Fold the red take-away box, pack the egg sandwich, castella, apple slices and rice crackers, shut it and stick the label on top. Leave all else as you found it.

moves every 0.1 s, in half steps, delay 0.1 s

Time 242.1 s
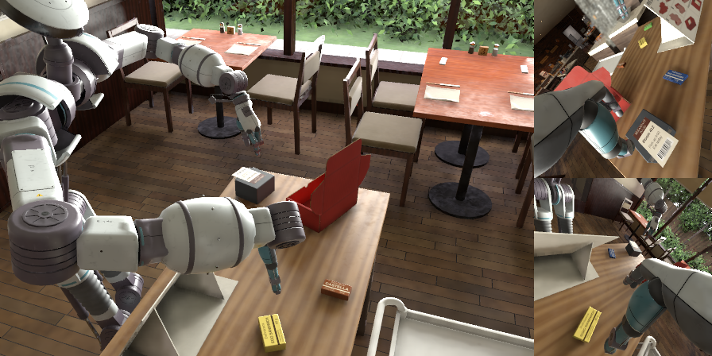C534 R500721471508600502483500599119t522486652i529626655m505630654e404642407 L482733652512599507449500586038t521482653i522403655m509445593e375657736

R500606498500504498500e512532508
R500606498e514534509
R500604498e516536511
R499606496500502498500e517538513
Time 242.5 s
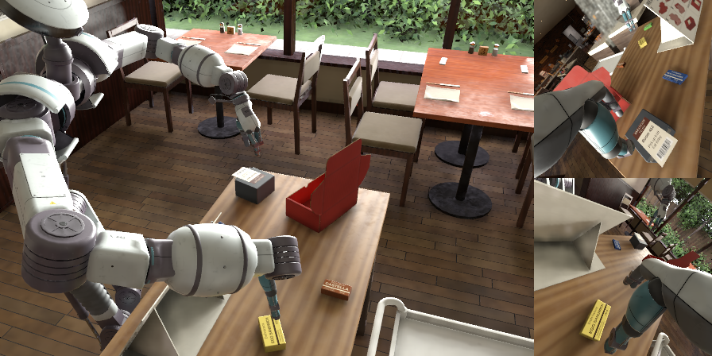C534 R500742471508600501485500599119t522486652i529626655m505630654e407649409 L482733652512599507449500586038t521482653i522403655m509445593e375657736

R499598496e517538513
R502558500500502498500e510522508
R498524500
hold
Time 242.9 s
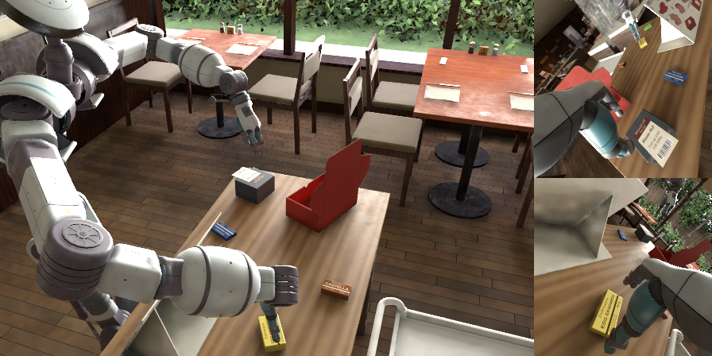C534 R500761471508600501486500599119t522486652i529626655m505630654e411656412 L482733652512599507449500586038t521482653i522403655m509445593e375657736

hold
hold
hold
R504502501
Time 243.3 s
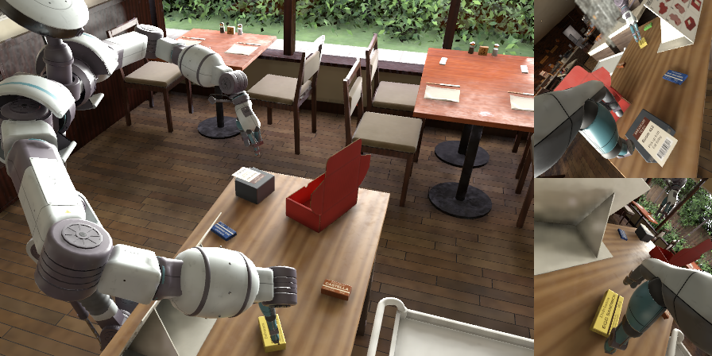C534 R500761471509600501486500599119t522486652i529626655m505630654e410656412 L482733652512599507449500586038t521482653i522403655m509445593e375657736

hold
hold
hold
hold
hold
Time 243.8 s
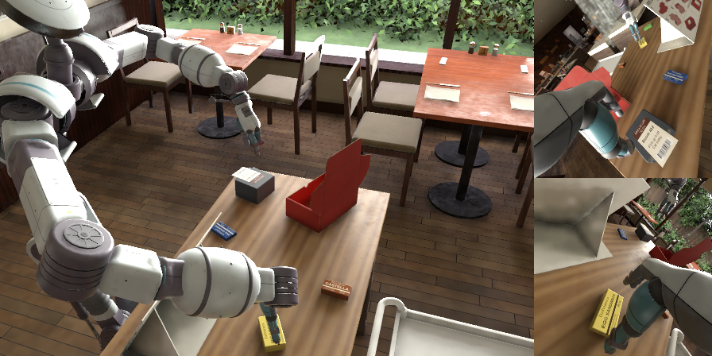C534 R500762471509600501486500599119t522486652i529626655m505630654e411656412 L482733652512599507449500586038t521482653i522403655m509445593e375657736

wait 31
R500506500
R498536502502494500500
R498566502502490500500
R498578502500492502500e525536524
